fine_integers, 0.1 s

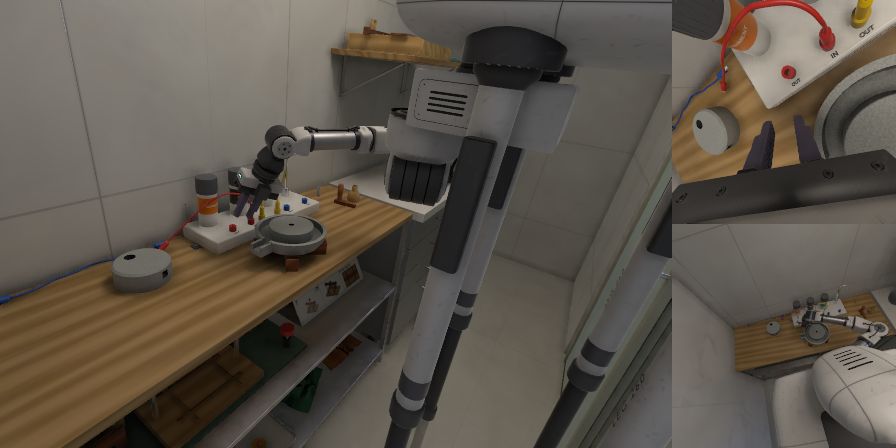R 688 10 926, 37 20 -91, -35 -88 -34, 25. Base. Camera 29 607 1325, 47 -77 -43, -82 -56 10
68821,951,92648,-27559,5961,-4769,2542,0,0,0

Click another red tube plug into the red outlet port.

70793,5000,91274,-26195,9943,-2859,2542,1,0,1
